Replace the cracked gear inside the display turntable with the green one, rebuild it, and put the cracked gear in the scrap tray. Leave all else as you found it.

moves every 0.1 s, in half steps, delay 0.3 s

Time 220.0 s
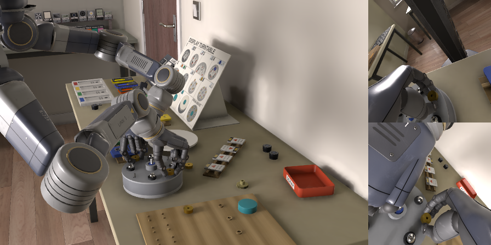C521 R488630508500600500581500559016t515531624i524563625m506561625r490543556l478541551e451585415 L463631530499600500581501559017t515470625i524437626m506439625r490458559l479459554e440566600

R498500500500452502500t500498500i500503500m500503500 L498500502500454500500t500503500i500497500m500497500
R498500500500436502500t500497499i500504500m500503500e520442478 L498500502500438500500t501504500i500496500m500496500r500499499l500499499e457506542
R498500500500430500500i500502500 L498498500500430500500t501504500i500496500m500496500
R500498500500428500500t500498500m500504500r500499502l500499502 L498498500500428500500
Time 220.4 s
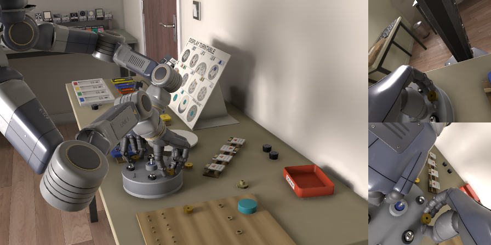C521 R488631508500600500567500574020t515529624i524565625m506563625r490543556l478541551e452580412 L463631530500600500567500574020t515471625i523435626m506436625r490458558l478459553e435567604

R500498500502426500500r500498506l500498505 L496500500500426500500m500498500r500501502l500500501e445498542
R500498502502424500500i500501500r500499504l500499504 L496498502500426500500l500502504
R496498502502424500500r500497504 L498498502500424500500r500503504l500501503
R494498502500420500500t500499500r500498504l500500502 L496500500500422500500r500503504l501502505e456502526
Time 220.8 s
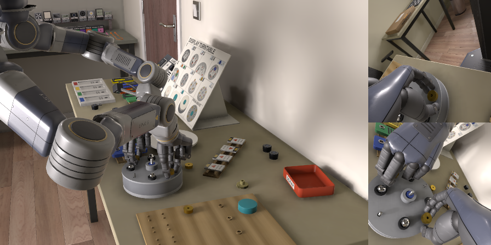C521 R489631508500600500519501598026t515526624i524567625m506567625r490542558l478540553e456570411 L463631530500600500518500598028t515475625i523431626m506432625r490458557l478458552e424568614

R498498500500418500500 L494500498500420500500i500501500l501501504e443546513
R498498500500418500500 L496500498500420500500i500501499r500500502e442574497
R498500502500418500500r500500502l501500502 L500500500500418500500r500500502
R498500500500414500500r500501501 L500500500500414500500l500500501
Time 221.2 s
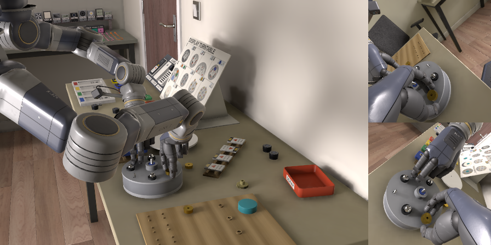C521 R488631508500600500461500592027t515526624i524568625m506568625r490539564l478540557e462572421 L463631530499600500461499592028t515475625i523432626m506432625r490461562l479461557e413570620

R498500500500410500500r500501501e529478592 L500498500502408498500r500500502
R496500500500408498500r500501501l500500501 L500498502502406498500
R498498500500408498500 L498498500502406500500r500499501
R498498498500412500500e509474588 L498500500502412500500
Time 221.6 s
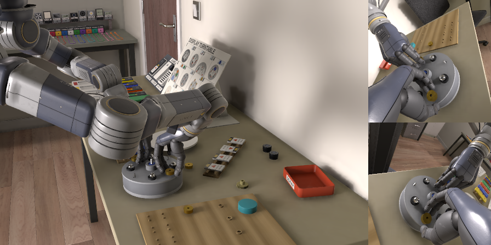C521 R488631509499600500413500550027t515525624i524568625m506568625r490540565l479540558e469568438 L463631530499600500414500550028t515475625i523432625m506432625r491461564l479461559e404589613

R498500498500422500500l500499501 L496502500502422500500r500499501
R498498498500452500500 L496502500502450502500
R498500498500482500500 L496502498502480502500
R498500498
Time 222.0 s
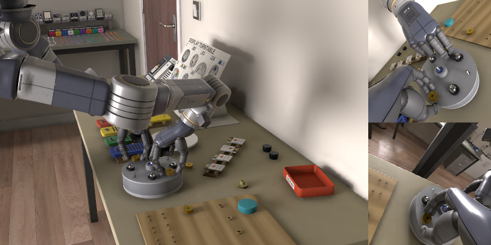C521 R488630509500600500401500487027t515525624i524568625m506568625r490540566l478539559e472563456 L463630530501600499401500487028t515475625i523432625m506432625r491460565l479461559e404606595

hold
L498500500502502500500
hold
Rt500503500i500496500m500496500 Lt500494500i500504501m500505500
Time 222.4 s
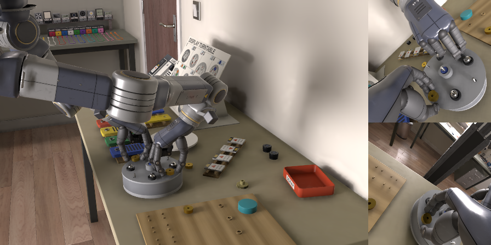C521 R488630509500600500402500479027t515525624i524568625m506568625r490540566l478539560e472563458 L463631530500600499402500478028t515475625i523432625m506432625r491460566l479461559e405607591

R498498500500502500500 L498500498500502500500
Rm500496500 Li500505500m500505500
R498500498500502500500t500503500i500496500m500497500 L498498500500502500500t500495499i500503499m500502499
R498500498500506500500i500501500 L500498500500506500500t501488496i499506498m500504498r499500498l500500498
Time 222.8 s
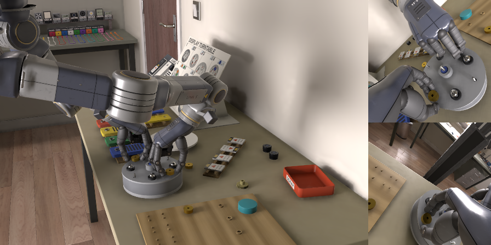C521 R488630509500600500402500479023t515527624i524566625m506565625r490540566l478539560e472563458 L463631530500600500402500479021t515471625i523435626m506435625r491460566l479461559e405607592

R500498500500512500500t500503500 L500498500500512500500t501485495i499507497m500505497r500500497l501500497
R500500500500532498500i499498500 L500498500500532500500t500489497i499505499m500503499
R500500498500568498500t501509498i499493499m500495498r500500498l501501498e499512440 L500498500500568500500t501488496i499506498m500503499r500500497l501499497e490448577
R498498496500594500500t501510497i499492498m500494497r500500497 L500498500500594500500t501485495i499508497m500504498r500500497
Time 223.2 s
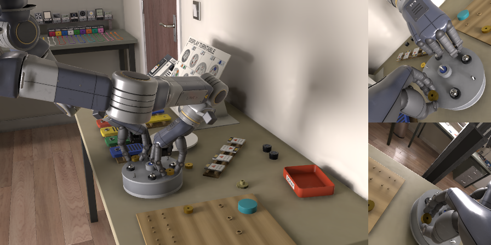C521 R488630509500600500401499484019t515530624i524566625m506563625r490540566l478539560e472564458 L463631530500600500401500484017t516469624i523436625m506438624r490460564l479461558e404606593

R500498496500602500500t502511497l501501497e484524399 L500500498500602500500t502484495m500505498l500500498
R500498496502600500500t502512496i499493498m499494498r500500497l501500497 L498498498498600500500i499510497r500500497l500500498
R498498496502592500500t503514496r500500497e468524406 L498498498498592500500t502482494i499511497m500506498l500500498
R498498496502586500500t502515495i498491498m499493498r500500497l500500498 L498498498498584500500t502482494m500507498r500499497l500499498
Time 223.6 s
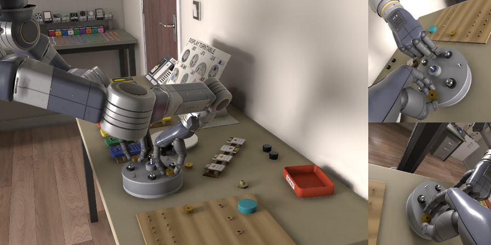C521 R488631509500600499411501545015t514532624i524563625m507561624r490540564l479540558e470568440 L463631531499600501411499545015t515468624i523436625m506439624r490460561l479460555e404591611

R498498498502582500500t502515495i498491497m500493497r500500497l500500498e466512428 L498498498498582500500t502483494l500499498
R498498498500580500500t502516495i498489497m500492497l500500498 L498498498498580500500t502484495e544462497
R496498498500578500500t502514496i499490498m500494498r500501497l500501498 L498498496498580500500t502486496i498511497m500506498r499499499l500499499
R496498498500578500500t502513496i499491498l500501498 L496498496498580500500t502488496i498510497m500505498r499499499l500499499
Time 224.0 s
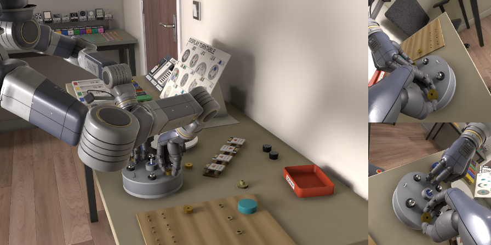C521 R489631508500600500457500590014t515532623i524563625m506560625r490540560l479540555e462572422 L463631531500600501457499590015t515467624i524435625m506439624r491459558l479459552e413570620

R496500498500578500500t502511497i499492498m500495498l500501498e475504466 L496498496500580500500t502489497i498508498m500504498
R496500498500578500500t502509498i499494498m500496499r499501498e466538481 L496498498500580500500t502491498i499506499m500503499r500499499
R496500498500580500500t501507498i499495498m500498499l500501499e464560497 L494498498500580500500i499507498
R496500498500580500500t501505499i499496499r499501499 L494498498500580500500t502492498i499506498m500502499r500498499
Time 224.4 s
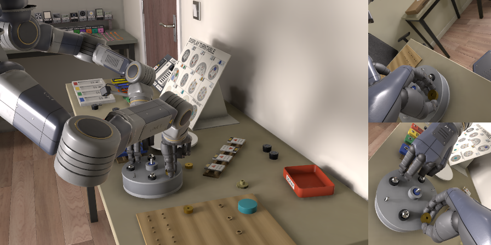C521 R489631508500600500515500599015t514532624i524563626m506560625r490541558l479541552e456572411 L464631530500600500515500599015t515468624i524436625m506439625r490459557l478458551e422570614

R496498500500580500500t502504499i499497499m500499499r500501500 L496498500500580500500e564486445
R496498500500574500500r500501501l500500501 L496498500502572500500t503492498i499504499
R498498500500544500500t502505499 L496498500502542500500
R498498500498516500500t502507499
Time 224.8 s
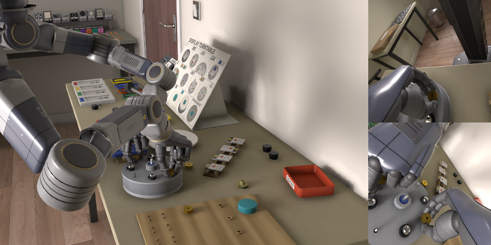C521 R488631508500600501568500574016t514531624i524563626m506561625r490542556l478542551e449584412 L464631530500600499568501573017t514469624i524436625m506438625r490457556l478458551e435568604

Rt501509498i500495499m500497500
Rm500497499r500500499l501500499
Rt501508498 L498498500500500500500
Rm500498499
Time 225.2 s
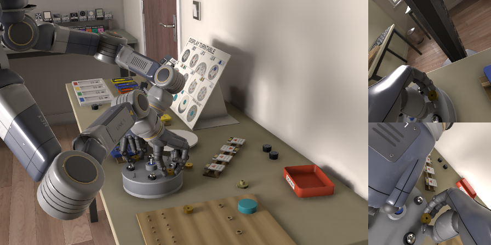C521 R488630508500600501581500558016t515531624i524563626m506561625r490543557l478542552e448588416 L464631529500600500581500559017t515469625i524436625m506438625r490457556l478458551e439567600

Rr500501499
hold
R498498500500498500500t501506499i499497499 Lt501493498
R498498500500492500500t501502500i500499500m500499500r500499500 L496498502500492500500t500497500i500502500m500501500
R498500502500484500500t500499500i500501500m500501500 L496498502500482500500t500501500i500499500m500499500
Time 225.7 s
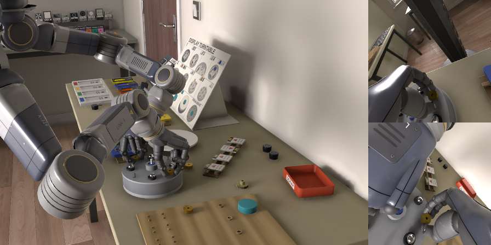C521 R488630508500600500581500559016t514531624i524563626m506560625r490543556l479542551e449588416 L464631529500600500581501558017t516469625i524436626m506438624r490457556l478458551e440567599

R496500502500464500500t500498500i500502500m500502500 L496498502500464500500t500502500i500498500m500498500
R496500502500446500500t500497500i500503500m500504500 L496500504502446500500t501503500i500496500m500496500e461508539
R498500500500432500500t500496500i500504500m500505500 L498500504500432498500t501503500i500495500m500496500
R500500500500426500500i500504500m500506500r500499502l500498502 L498498502500426498500i500498500e442508549
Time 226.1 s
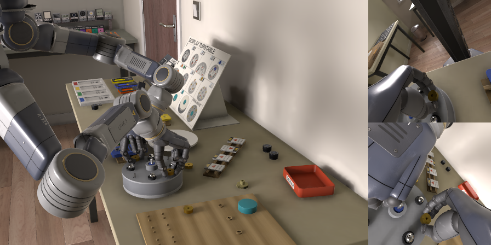C521 R488631508500600500571500570018t515529625i524564626m506561625r490542556l479542551e449585413 L463631530500600500572501570020t515471625i524435626m506437625r490457556l478458551e436569603

R500498500502424500500m500504500r500499506l500498505 L498498500500422500500t500503500r500501502l500501501
R500498500502420500500r500499506l501498505 L498500500500420500500t500501500r500504504l501503503e443500541
R498498500500418500500r500499504l500499503 L498500500500420500500m500499501r500501505l500501504
R496498502500416500500i499499500r500500502l500500502 L498498502500418500500r500501503l500501503
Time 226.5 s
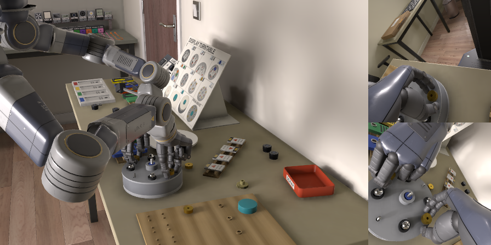C521 R488631508500600500526500597027t514525625i524568626m506567625r490541559l478540553e454575411 L463631530500600501525499597026t516474625i524431626m506433625r490457556l478458551e425570613

R496498502502416500500r500500502l500500502 L496498500500416500500r500500502l500500502e447522518
R496498502502416500500r500500502 L496498500500416500500r500500502l500500503e448548504
R498498500500418500500r500500502l501500502 L498500500500418500500r500500502
R498500500500414500500r500500502 L498500500500416498500r500500502l500499503
